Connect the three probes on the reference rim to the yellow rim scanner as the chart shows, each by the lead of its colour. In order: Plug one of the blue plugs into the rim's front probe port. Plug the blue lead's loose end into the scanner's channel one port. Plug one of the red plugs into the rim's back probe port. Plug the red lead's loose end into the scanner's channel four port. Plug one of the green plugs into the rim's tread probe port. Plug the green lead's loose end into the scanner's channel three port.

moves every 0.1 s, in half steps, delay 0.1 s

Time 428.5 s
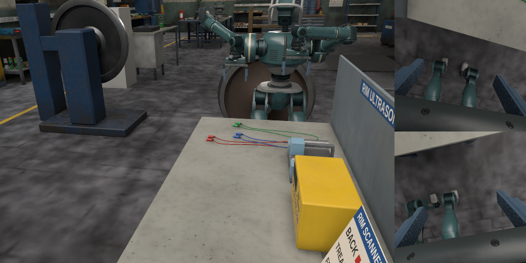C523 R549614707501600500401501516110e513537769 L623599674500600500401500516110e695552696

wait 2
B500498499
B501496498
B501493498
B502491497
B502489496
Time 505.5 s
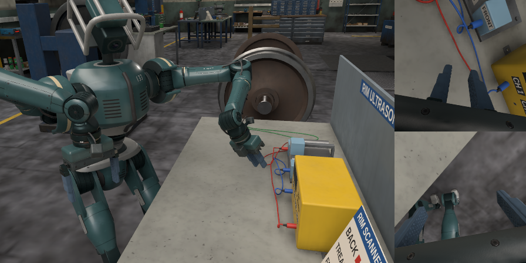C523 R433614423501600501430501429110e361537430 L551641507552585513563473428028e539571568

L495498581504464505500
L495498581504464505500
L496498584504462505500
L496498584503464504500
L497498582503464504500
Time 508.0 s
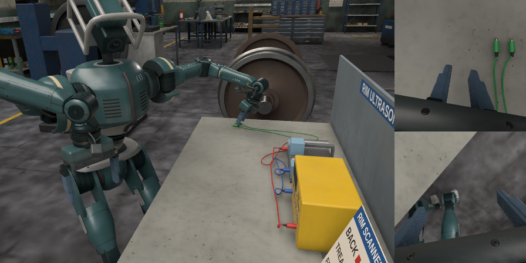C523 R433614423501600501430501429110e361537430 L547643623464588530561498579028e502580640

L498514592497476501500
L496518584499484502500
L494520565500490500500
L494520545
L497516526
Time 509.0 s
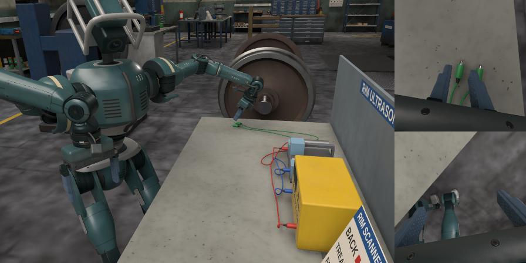C523 R433614423501600501430501429110e361537430 L545649647458588522546500589028e497577642

L499516502
L499526502
L499534502
L501534503
L501528503
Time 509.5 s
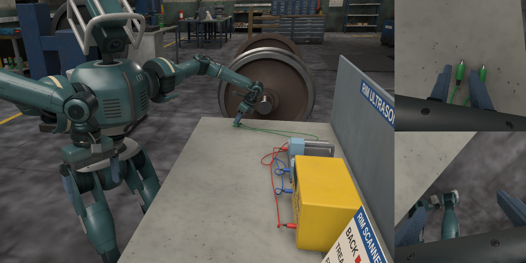C523 R433614423501600501430501429110e361537430 L545656647458588522546500589028e499577642

L499520502
L499512502
L500506500
hold
hold
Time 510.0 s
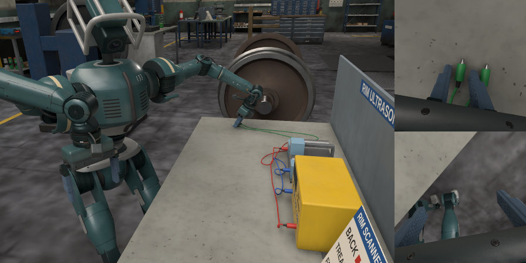C523 R433614423501600501430501429110e361537430 L545660648458588521546500589028e501578641

L500500500500500500473
hold
hold
hold
hold
hold
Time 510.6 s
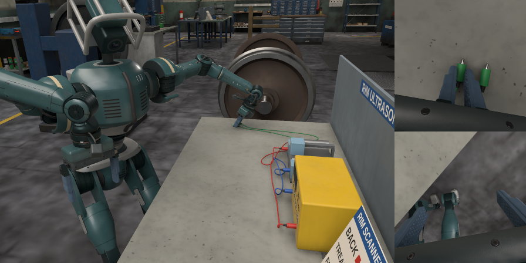C523 R433614423501600501430501429110e361537430 L545660648458588521546500589013e501578641

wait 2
L500484491e492506507
L502468479500504500500
L506460463500514500500
L508462447499524502500
L509470446499532502500
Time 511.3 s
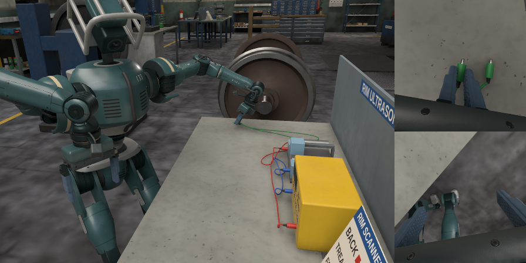C523 R433614423501600501430501429110e361537430 L546653641460588524552500585013e499578642

L509478450500536500500
L508484452500536500500
L507486454500538500500
L509486455499538502500
L509488455499538502500e509506496
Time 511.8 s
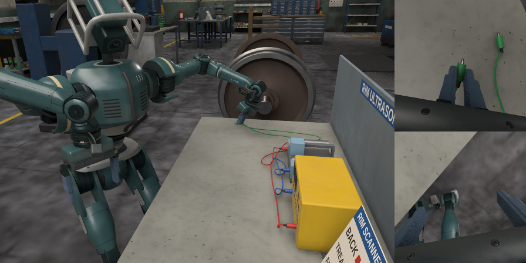C523 R433614423501600501430501429110e361537430 L548647628471588537578500562013e500576641

L507490454500538500500
L507490454500538500500
L509490455500538500500
L509490453500536500500
L508490452499536502500
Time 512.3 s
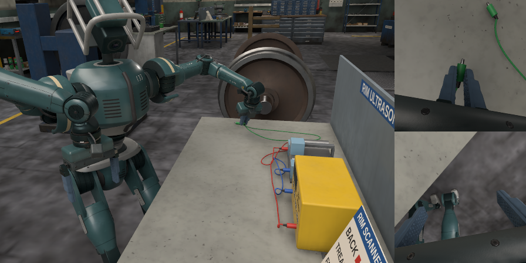C523 R433614423501600501430501429110e361537430 L551644615486588545596500530013e503577639

L509490455499536502500
L509492455500538500500
L509494453498538499500
L509494453498538499500
L509492453500538500500
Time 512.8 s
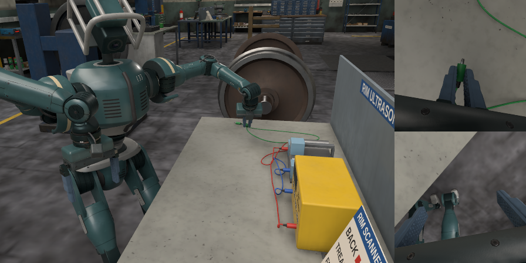C523 R433614423501600501430501429110e361537430 L553642602503588547600500494013e508577636

L509492453500538500500
L509494453500538500500
L509496455500536500500
L509494453499538502500
L509494453499538502500
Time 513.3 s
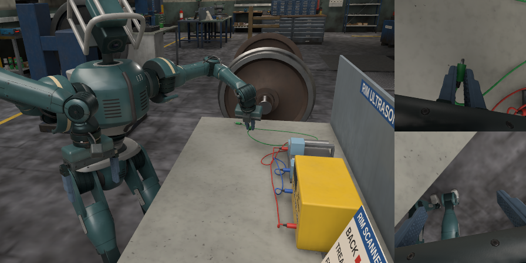C523 R433614423501600501430501429110e361537430 L556640589519588543591500458013e513578632

L510496451500538500500
L511496454500538500500
L511496454498538499500
L509496453498538499500
L509496453500536500500
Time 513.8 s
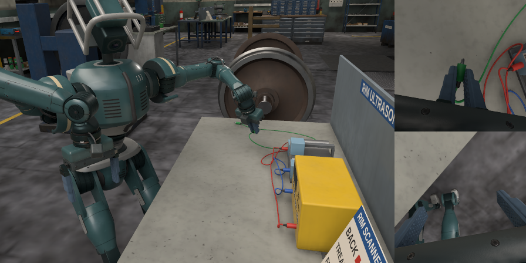C523 R433614423501600501430501429110e361537430 L559638576534588533570500428013e517578629

L511496454500538500500
L511496454500538500500
L512496452500538500500
L514498453499538502500
L513500455499538502500
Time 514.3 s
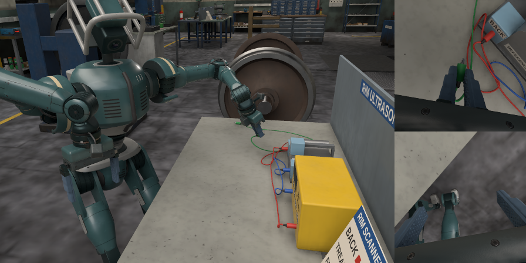C523 R433614423501600501430501429110e361537430 L562637562543588519539500408013e520579625

L513498455498538499500
L514498453498538499500
L514500453500538500500
L517500452500538500500
L518500450500536500500
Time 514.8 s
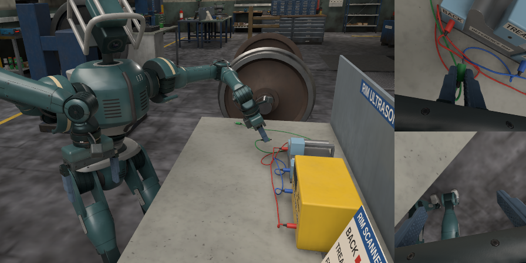C523 R433614423501600501430501429110e361537430 L566637549547588502503500400013e523580622

L521502448500530500500e520500475
L527506446498526499500e523500469
L527508458498516499500e521500470
L520508475500506500500
L514504487
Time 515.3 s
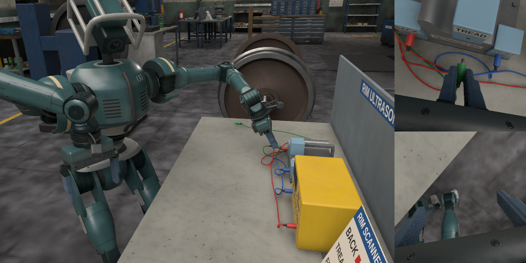C523 R433614423501600501430501429110e361537430 L572639537546588491480500402013e528581615

L509502496
hold
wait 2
L500500500
hold
L508500502
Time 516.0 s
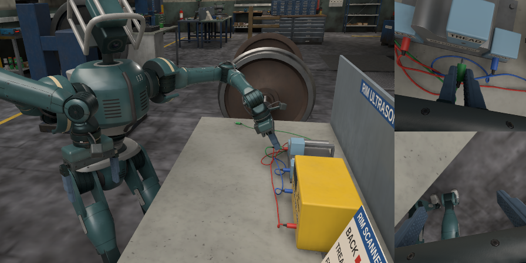C523 R433614423501600501430501429110e361537430 L574639535546588491480500402013e529581613

L517500502
L518500501
L517500498
L514500499
L514500499
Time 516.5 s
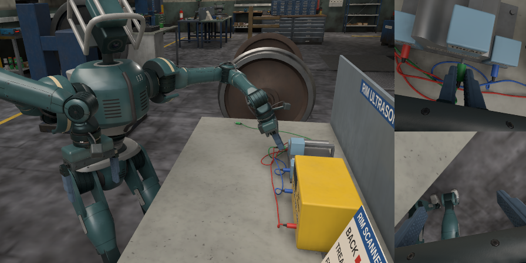C523 R433614423501600501430501429110e361537430 L578639536546588491480500402013e530581612

L513500498
L513500498499500497500
L513500498
L518498496
L522498496498500495500
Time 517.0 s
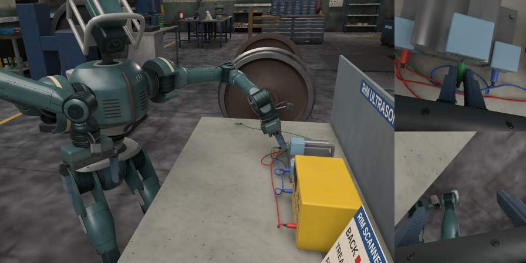C523 R432614423501600501430501429110e361537430 L580639535546588491480500402013e530581611

L524498497
L527498496
L531496496499500493500
hold
hold
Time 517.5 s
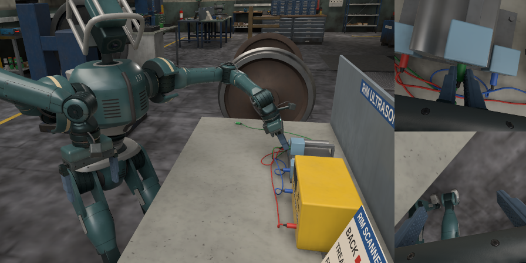C523 R432614423501600501430501429110e361537430 L582639535546588491480501402013e531581610

hold
L517498498497500494500
L510500499497500496500
L503500499
L498502499499500497500
L497502501500500500500
L496502500
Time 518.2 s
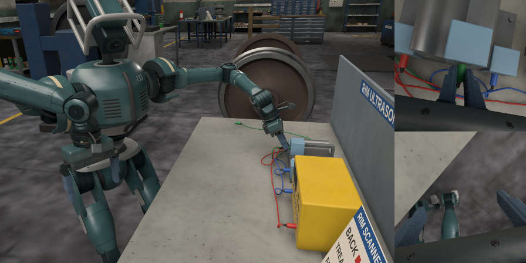C523 R433614423501600501430501429110e361537430 L582639535547588490480500402013e531581610

hold
hold
L500500500500500500500
hold
hold
hold
L500500500500500500515
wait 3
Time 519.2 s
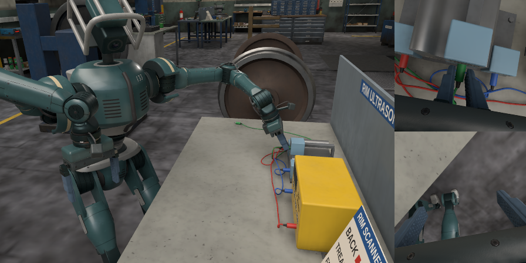C523 R433614423501600501430501429110e361537430 L582639535547588490480500402021e531581610

L495496504
L484488512
L476480528500496500500
L471480550500488500500
L473482563500478500500
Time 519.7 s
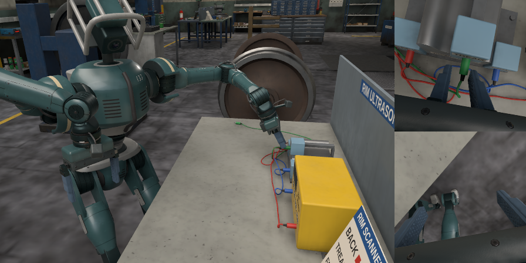C523 R433614423501600501430501429110e361537430 L579637538547588491481500402028e529581614

L478488563500470500500
L482494554500466500500
L484498551500464500500
L486498547502462501500
L488498548502462501500
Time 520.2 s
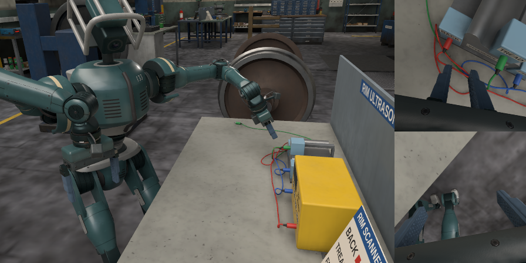C523 R433614423501600501430501429110e361537430 L573634554548588504509500400028e522579623

L488498548500464500500
L488498548500464500500
L488500548500464500500
L489502546502462501500
L489502546502462501500
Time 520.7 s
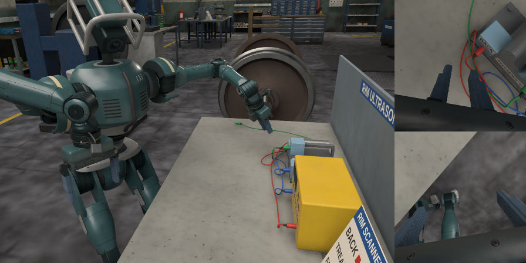C523 R433614423501600501430501429110e361537430 L569633567544588520543500410028e519579626

L489500546500464500500
L490500549500464500500
L490502549500464500500
L489502546500464500500
L490502549500462500500
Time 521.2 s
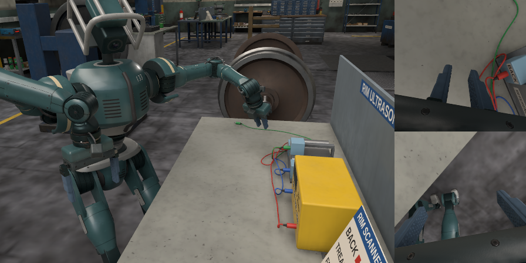C523 R433614423501600501430501429110e361537430 L566634580533588534571500430028e516578629

L490502549500464500500
L491504547500464500500
L491504547500464500500
L490504544500464500500e490504510
L491504547502464501500e489504512
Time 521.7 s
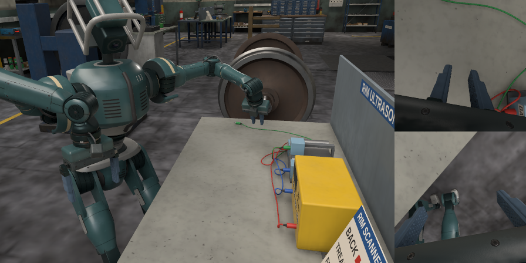C523 R433614423501600501430501429110e361537430 L563635594519588543591500459028e512577633

L491504547500464500500e487502511
L491504547500464500500e487498511
L490506549500464500500e487500511
L491506547500464500500
L491506547500464500500
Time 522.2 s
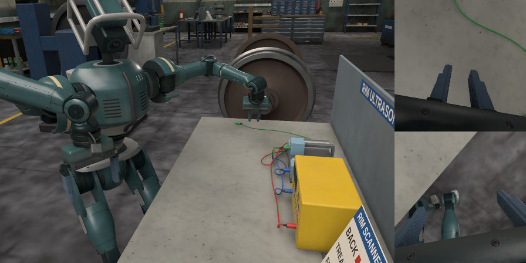C523 R433614423501600501430501429110e361537430 L561636607503588547600500494028e508578636

L491506547500464500500
L491506547500464500500
L491506547500464500500
L492506548502464501500
L491508547502464501500
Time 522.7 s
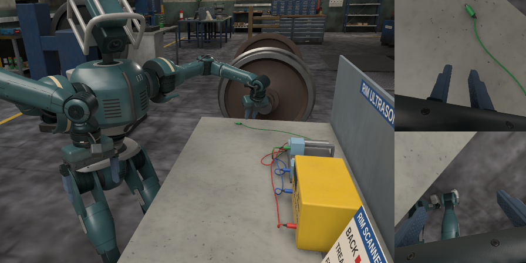C523 R433614423501600501430501429110e361537430 L558638620487588545596500528028e505577638

L491508545500464500500
L491508547501464498500e492506507
L491510547501464498500
L491510545500464500500
L491510547500464500500
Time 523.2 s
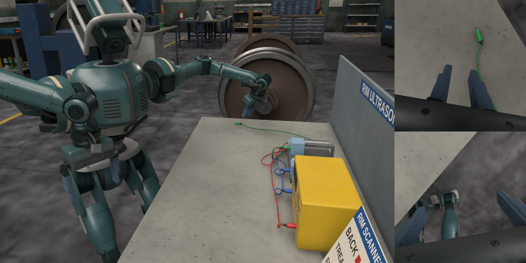C523 R433614423501600501430501429110e361537430 L556640633472588538580500560028e502578640

L491510547500464500500
L491514550500464500500
L490518552501466498500
L489522555501472498500
L488526552500478500500e499508502
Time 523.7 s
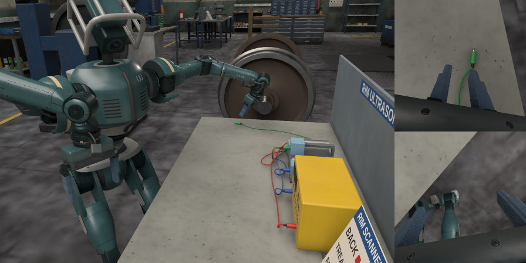C523 R433614423501600501430501429110e361537430 L553644647461588525555500584028e502577640

L491528538500488500500
L495524522
L497512510
hold
hold
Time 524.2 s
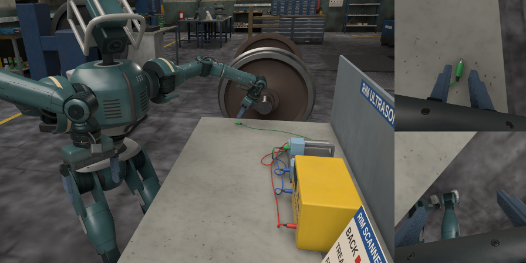C523 R433614423501600501430501429110e360537430 L551650656458588521546500589028e502579640

L497510501
L494520503502500501500
L495528504
L496532503
L499528502501502498500
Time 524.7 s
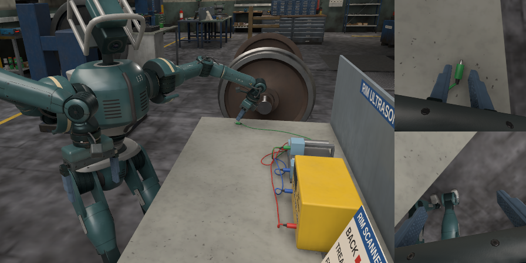C523 R433614423501600501430501429110e360537430 L550654656458588522546500589028e503579639

L499522502
L500516500
L500510500
hold
hold
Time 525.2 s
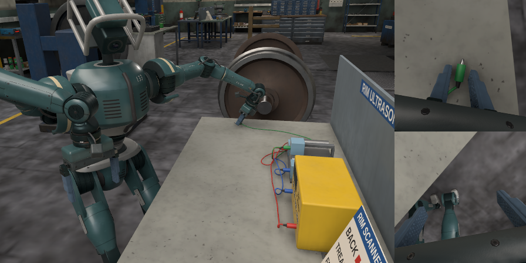C523 R433614423501600501430501429110e360537430 L549660656458588523546499589028e504579638

L500500500500500500473
hold
hold
hold
hold
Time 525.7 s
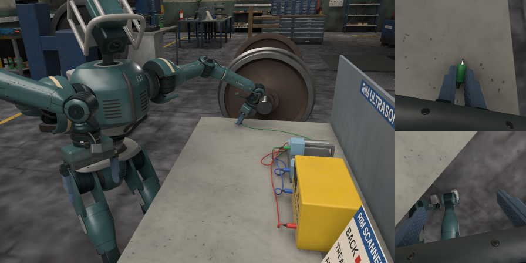C523 R433614423501600501430501429110e361537430 L549660657458588523546499589013e504579638

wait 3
L499486488
L499474472502502501500
L498470449502506501500
L497472426500512500500e488502509
L496478410499520502500
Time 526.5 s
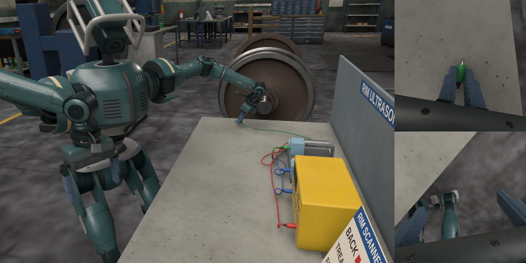C523 R433614423501600501430501429110e361537430 L549655650459588524548498587013e502578640

L498482403499528502500
L498486406499536502500
L497490412499538502500
L498492415499536502500
L500492416500536500500
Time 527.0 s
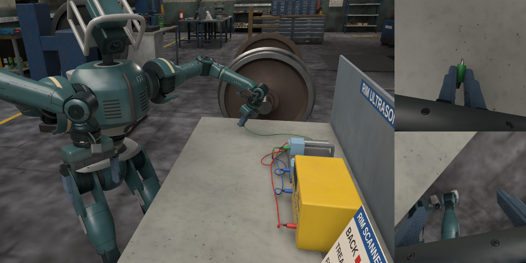C523 R433614423501600501430501429110e360537430 L549650625467588535571499570013e504578639

L500494416500538500500
L498494415499538502500
L498496415499538502500
L500496416497538501500
L499496413497538501500
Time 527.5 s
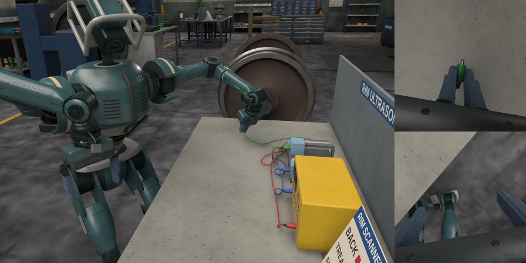C523 R433614423501600501430501429110e360537430 L548649602481588545592499540013e512579633

L497496417500536500500
L500498416500536500500
L500498416500538500500e545504447
L500498416500538500500e545500442
L501498414499538502500e540502438
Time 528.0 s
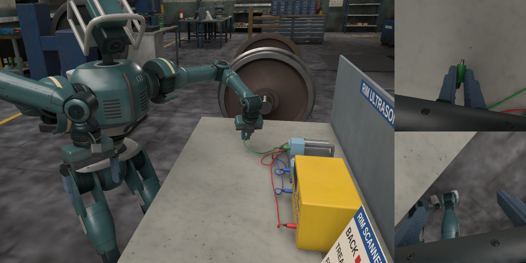C523 R433614423501600501430501429110e361537430 L548648578498588548600499505013e524581620

L500498416499538502500e537504436
L500498416500538500500e533504434
L500500416498538499500e530500432
L500500416499536502500e525502436
L500500416499536502500e522504434
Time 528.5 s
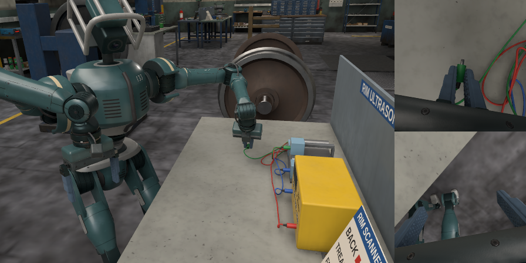C523 R433614423501600501430501429110e361537430 L548647554516588545595500468013e534581602

L500502416500538500500e518504433
L501500414498538499500e515500431
L503500415498538499500
L503500415500538500500
L501502414500538500500
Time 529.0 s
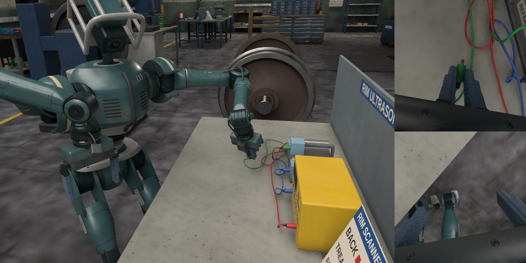C523 R433614423501600501430501429110e361537430 L548647530530588537577500437013e539582583

L501502414499538502500
L502502417499538502500
L503502418498538499500
L503502418498538499500
L503502415500538500500
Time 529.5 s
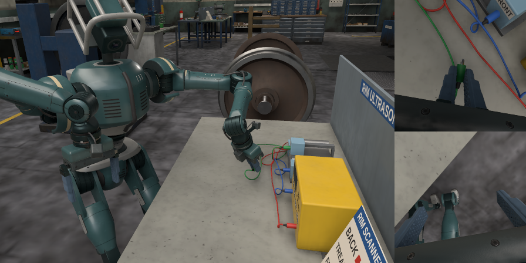C523 R433614423501600501430501429110e361537430 L549648507541588524549500413013e540582566

L503502415500538500500
L503504413499538502500
L504504416499538502500
L506504417498538499500
L506504412498538499500
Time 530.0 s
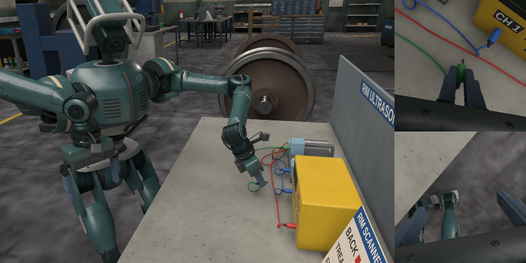C523 R433614423501600501430501429110e361537430 L550649483546588508515501401013e537583551

L507506406500536500500
L510508401500534500500
L514510407497526501500
L515510422497516501500
L515510447
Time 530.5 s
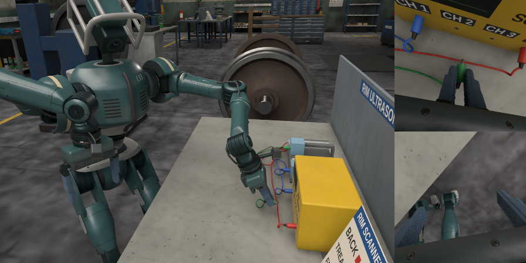C523 R433614423501600501430501429110e361537430 L553651458546588493483501401013e530585535

L514508466
L511506483500500500500
L508504493
hold
hold
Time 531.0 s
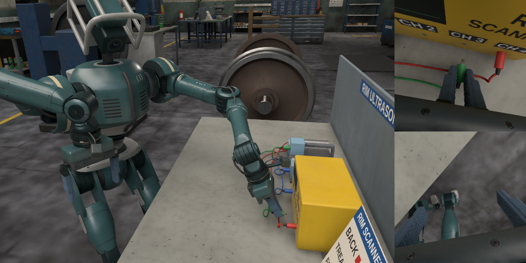C523 R433614423501600501430501429110e361537430 L556652449546588491480501402013e524587527

hold
hold
hold
L499500502
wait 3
L507496499
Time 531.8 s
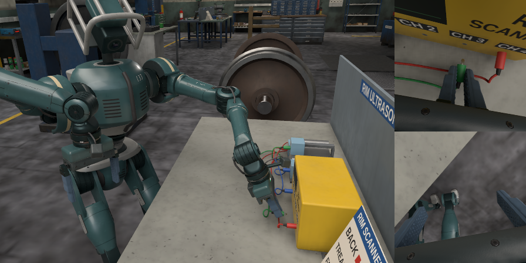C523 R433614423501600501430501429110e361537430 L556653449546588491480500402013e524587527

L513494500500502500500
L516494500
L518496501
L514498499
L511500497
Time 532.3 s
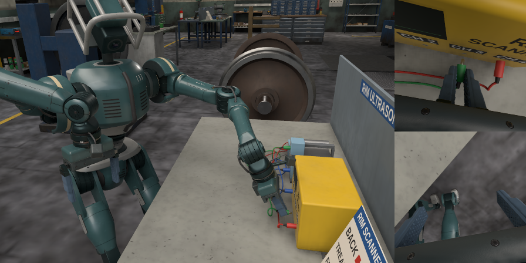C523 R433614423501600501430501429110e361537430 L560651449546588491480500402013e524587527

L511502497
L513500498
L514500499499500497500
L517500498
L519498499499500497500
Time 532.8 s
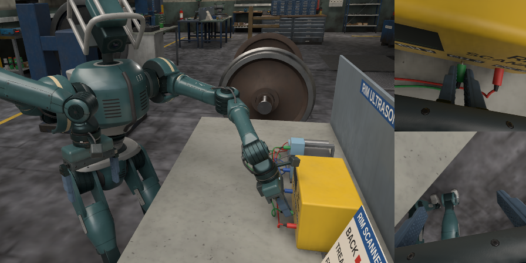C523 R433614423501600501430501429110e361537430 L563652448547588491479500402013e523588526

L522498501
L524498502498500495500
L524498502
hold
hold
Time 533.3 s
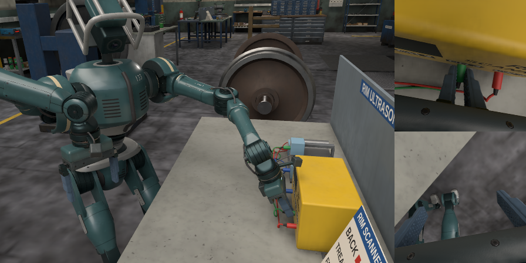C523 R432614423501600500430501429110e360537430 L564652448546588490479500402013e522588525

hold
L517498502
L509498500499500497500
L504498502500498500500
L499498502
L497498501500500500500
